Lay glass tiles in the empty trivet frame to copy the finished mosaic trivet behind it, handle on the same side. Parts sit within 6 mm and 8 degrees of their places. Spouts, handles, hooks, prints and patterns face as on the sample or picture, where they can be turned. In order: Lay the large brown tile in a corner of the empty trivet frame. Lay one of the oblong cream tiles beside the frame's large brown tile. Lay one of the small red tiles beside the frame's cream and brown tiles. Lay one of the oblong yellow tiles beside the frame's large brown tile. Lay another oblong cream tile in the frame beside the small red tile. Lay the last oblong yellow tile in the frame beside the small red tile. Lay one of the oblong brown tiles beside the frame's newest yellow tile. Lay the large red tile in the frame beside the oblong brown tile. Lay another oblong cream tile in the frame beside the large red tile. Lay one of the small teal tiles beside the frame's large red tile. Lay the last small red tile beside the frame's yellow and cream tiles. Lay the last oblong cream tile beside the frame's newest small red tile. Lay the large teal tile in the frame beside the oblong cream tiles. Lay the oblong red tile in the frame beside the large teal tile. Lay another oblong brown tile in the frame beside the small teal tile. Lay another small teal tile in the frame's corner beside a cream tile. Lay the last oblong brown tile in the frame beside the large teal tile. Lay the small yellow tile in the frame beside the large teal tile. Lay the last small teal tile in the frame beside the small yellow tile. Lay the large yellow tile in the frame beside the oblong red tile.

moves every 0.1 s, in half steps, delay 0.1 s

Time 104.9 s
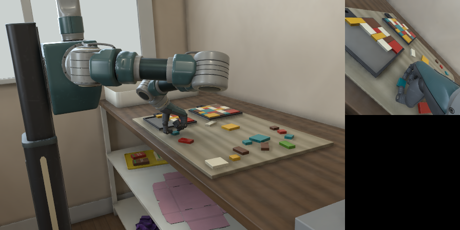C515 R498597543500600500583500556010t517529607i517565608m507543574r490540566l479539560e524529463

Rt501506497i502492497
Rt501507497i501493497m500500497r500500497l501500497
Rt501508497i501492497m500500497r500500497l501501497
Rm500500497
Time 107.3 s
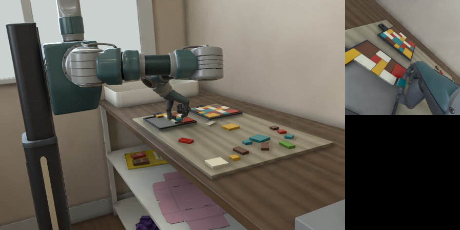C515 R502591568500600500591500542011t517529607i518564608m507545563r490542556l478542551e524526490

R497504501
R497508503501502498500
R497512503
R497510503
R497508503
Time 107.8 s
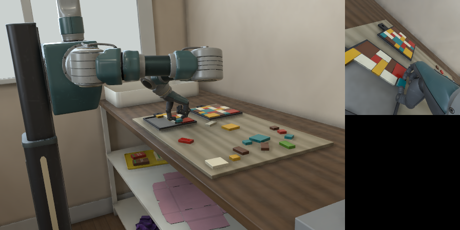C515 R502592569501600500591499541011t517529607i518564608m507545563r490542556l478542551e524527490

R497504503
R497504503
R497506501
R497506501
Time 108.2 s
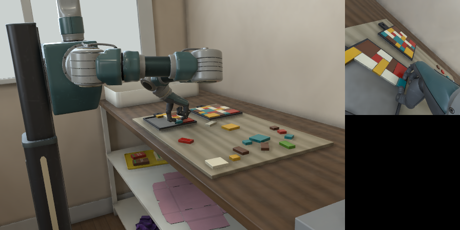C515 R502593569501600500591499541011t517529607i518564608m507545563r490542556l478542551e524528491

R499502502
hold
R499500502
hold
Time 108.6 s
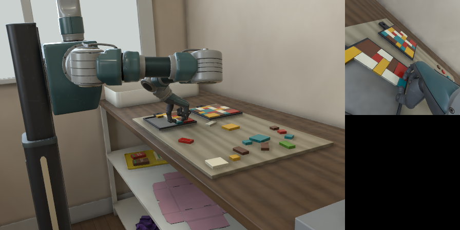C515 R502594569501600500591499541011t517529607i518564608m507545563r490542556l478542551e524529491

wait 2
Rt500504498i501496499
Rt500501500i500499500
Rt500499500i500501500
Rt500498500i500502500
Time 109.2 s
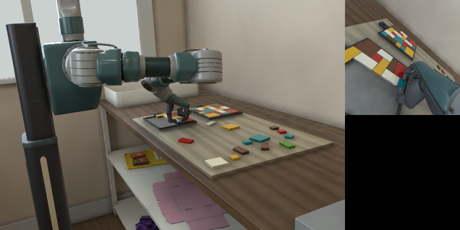C515 R503594569501600500591499541011t517529607i518564608m507545563r490542556l478542551e524529491

hold
Rt500499500m500499502r500499502l500499501
hold
R497498501t500498500i499503500
R500490500
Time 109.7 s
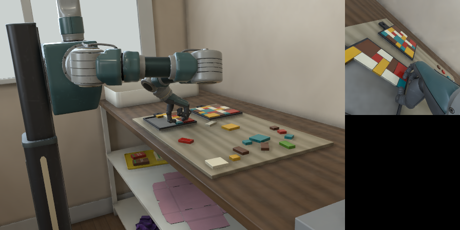C515 R503594569501600500591499541013t517527607i518566608m507544564r490541557l478541552e524529491

R505484497t500499500m500500501l501500501
R520480490500502500500m500500505r500499504e502482480
R540482481500504500500m500500506l501498505e506476462
R564484470500506500500i500499500m500500506l500499504
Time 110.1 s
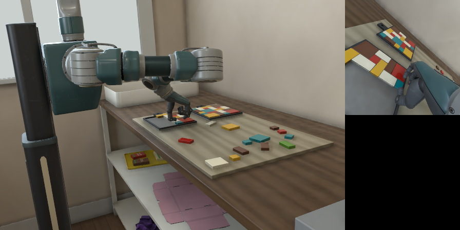C515 R504592568501600500591499541016t517525607i517569608m507544566r490541558l478541552e524527489

R579490462500508500500m500500505r500500502
R591488458500510500500r500500502l500500503
R596490455500510500500r500500502l500500502e500482429
R599492454500510500500m500500501r500500502
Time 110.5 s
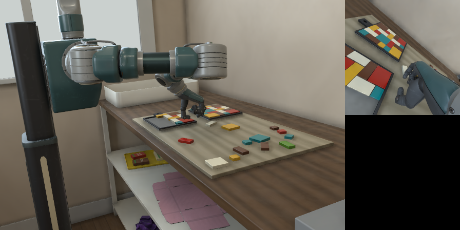C515 R520589561500600500593500536015t517525607i517568608m507544573r490540562l478540557e525523476

R599494454500510500500r500500502l501500501
R599494454500510500500r500500502
R599498454498510499500e492494453
R599500454498510499500r500500501l500499501e492490458
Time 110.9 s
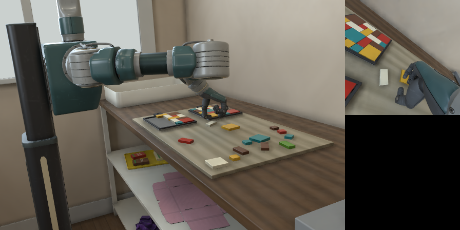C515 R540588551500600500596500529015t517526607i517568608m507544574r490540565l479540559e524521463

R599500454501510498500
R597504453501510498500
R599500454500510500500
R599504454500510500500
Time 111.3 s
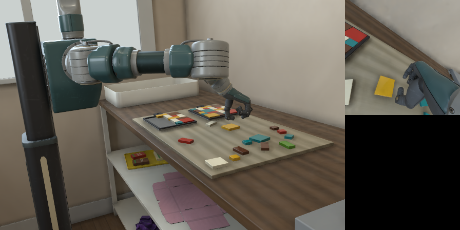C515 R561589542500600500597500522015t517526607i517568608m507544574r490540566l479539560e523520456

R599506454500510500500e498502493
R592508456501508498500e500502500
R585508462501508498500e502502507
R569512467501508498500
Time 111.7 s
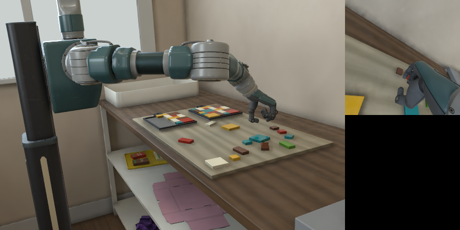C515 R581590532499600500599501516015t517526607i517568608m507544574r490540566l479539560e522521454

R557512474
R535512482498504499500
R518514491
R504508499
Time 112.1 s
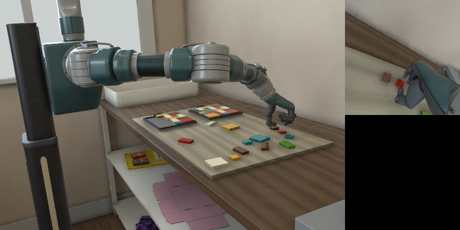C515 R593593526499600499599501512015t517526607i517568608m507544574r490540566l479539560e523523456

R500502500501500498500
hold
hold
hold
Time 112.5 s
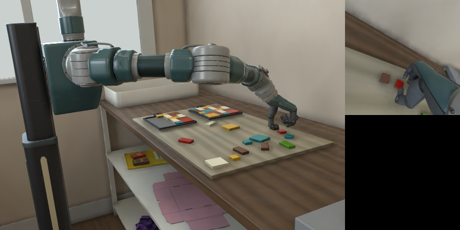C515 R594594526499600499599501511015t517526607i517568608m507544574r490540566l479539560e523523457

R496506501
R496514501500498500500
R496516501e502506507
R497512501e500504506
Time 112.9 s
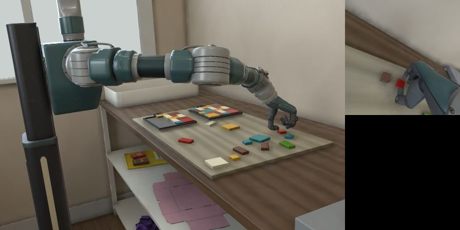C515 R594596525499600499599501512015t517526607i517568608m507544574r490540566l479539560e523524457

Re502502507
R497502501
hold
hold
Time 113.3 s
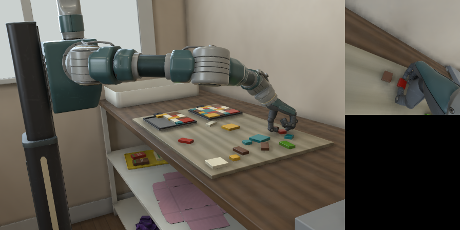C515 R594598526499600499599501512015t517526607i517568608m507544574r490540566l479539560e523524457

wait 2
Rt500503500i500497500
Rt500505500i501494500
hold
Ri501495500
Rt500500499i500498499
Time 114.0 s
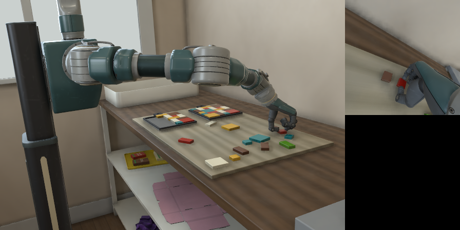C515 R594597526499600499599501512010t517528607i518564609m507544574r490540566l479539560e523524457

Rt500503497i501495497m500500498r500500498l500501498
Rt500507496i501493495m500500497r500500497l501500497
Rt501508496i501493496m500500497l501501497
Rt501508496i502491496m500500497r500500497l501501497
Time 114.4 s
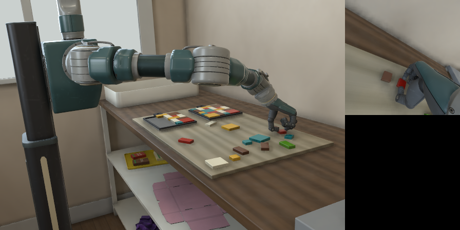C515 R594597526499600499599501512010t517528607i518564608m507544572r490540564l479539558e523524457

Rm500500497r500500497
Rm500500497l500500498
Rt500508497m500500497r500500497l500500498
hold
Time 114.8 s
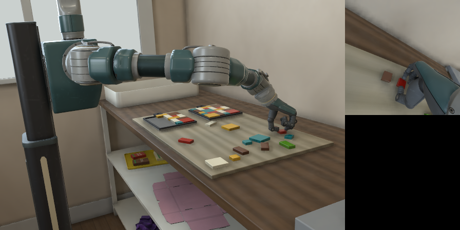C515 R594597526499600499599501512010t518529607i519564608m507544568r490540561l479540555e523524457

Rm500500497r500501497l500501498
R497494501
R496484501m500500497l500501498
R485474508m500501498r500501498
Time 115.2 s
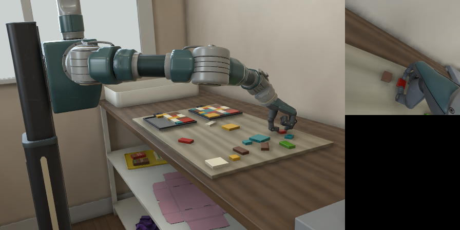C515 R594597526499600499599501512010t518528607i519564608m507544565r490541558l479541553e523524457

R467470519500498500500
R445472535500496500500
R424476547500494500500r499502499e501484503
R409480555500494500500
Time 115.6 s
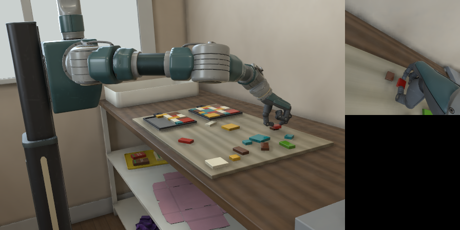C515 R589592529499600499599501514011t518528607i519564608m507545563r490541556l478541551e523522456

R402484559500492500500
R399490560500492500500
R398490562500492500500e507494530
R398492564500492500500e507490538
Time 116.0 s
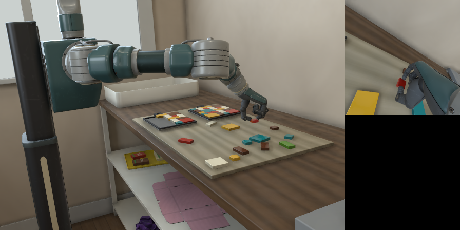C515 R570589540500600500598500518011t518528607i519564608m507545563r490543556l478541551e523520458

R398494564500492500500
R398494562499492502500
R398496562499494502500
R398496562500494500500e507502563
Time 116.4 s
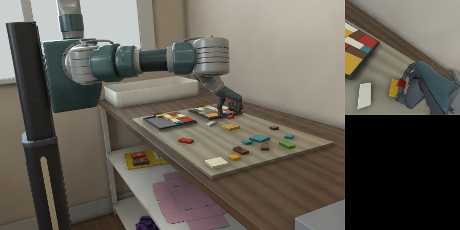C515 R550588553500600500597500524011t518528607i519564608m507545563r490543556l478541551e525519466

R398498562500492500500e503500570
R398498562500492500500
R398498562500492500500
R398500562500492500500
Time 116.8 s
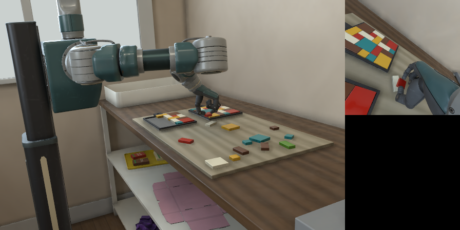C515 R530587566500600500596500528011t518528607i519564608m507545563r490543556l478541551e525520480

R398502562499492502500e487506586
R398502562499492502500
R400502563500492500500
R401506561500492500500
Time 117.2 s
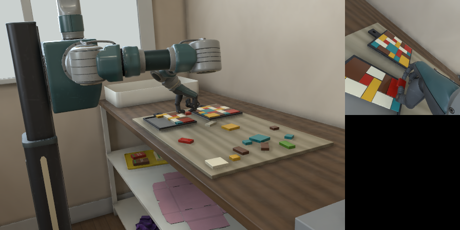C515 R510587579500600500594500534011t518528607i519564608m507545563r490543556l478541551e523521497

R406508558500494500500e463514591
R415508551500494500500
R430508543500494500500t501509496i500491497e466532561
R448510532e473550540
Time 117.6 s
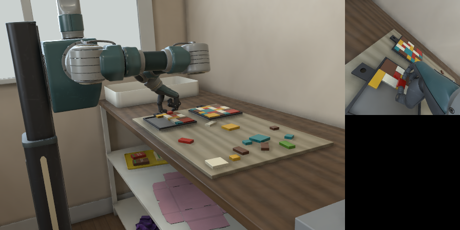C515 R491588590500600500593500538011t518528607i519564608m507545563r490543556l478541551e516524515

R467510519e480548523
R482506509e491528508
R492504504
hold
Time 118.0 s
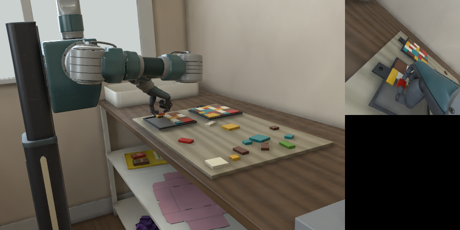C515 R483590595500600500592500539011t518528607i517564609m507545563r490543556l478541551e512532521

R498500499
hold
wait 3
R499500497
hold
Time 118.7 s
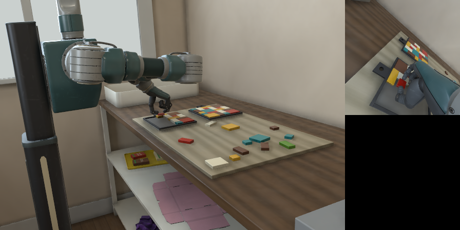C515 R483591595500600500592500539011t518528607i517564609m507545563r490543556l478541551e512533521

hold
hold
R499500502504498501500e502510492
R499502502508496502500e505522483
R498502499509494505500
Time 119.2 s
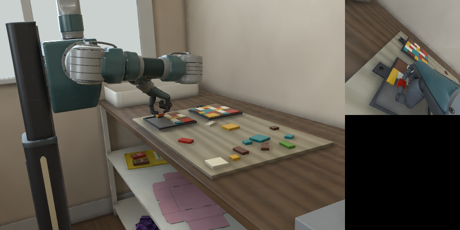C515 R483591595500600501592500540011t518528607i517564609m507545563r490543556l478541551e512533520

R498502499509494505500
R497502501509496505500
R499504502510496503500e507522477
R500510500
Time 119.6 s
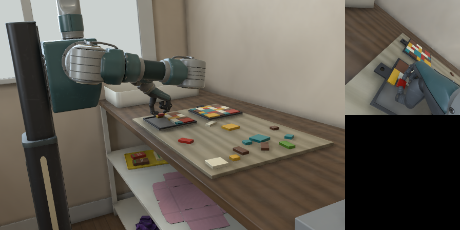C515 R483591596496600507590500543011t518528607i517564609m507545563r490543556l478541551e514536516

R498516499
R499514502
R498508506
R499502504t500508496i502491495
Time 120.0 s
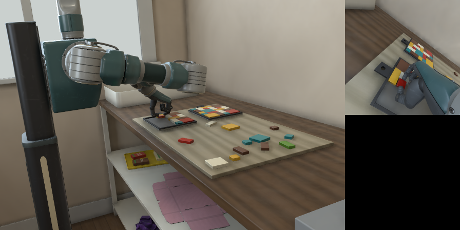C515 R483594596495599509590500544011t518528607i517564609m507545563r490543556l478541551e514540514

hold
hold
Rt500504498i501495498
Rt500501500i499500500
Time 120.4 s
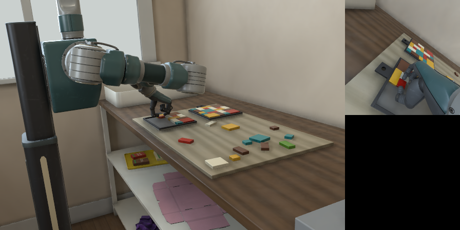C515 R483594596496599509590500544011t518528607i518563609m507545563r490543556l478541551e514540515

Rt500499500i499501500
Rt500498500i500502500
Rt500497500i500503500
Rt500499500m500499504r500499502l500499503
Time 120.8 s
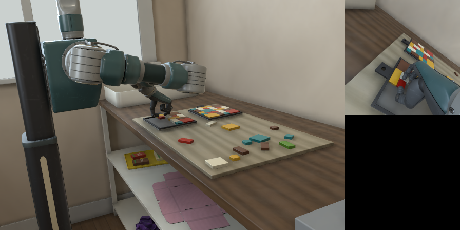C515 R483594596496599509590500544012t518528607i517564609m507545563r490543556l478541551e514540515

Rt499501499i500501499m500500506r500498506
Rm500500506r500499504l501497504
Rm500500506r500497504l501499504
Rm500499505r500498504l500500503
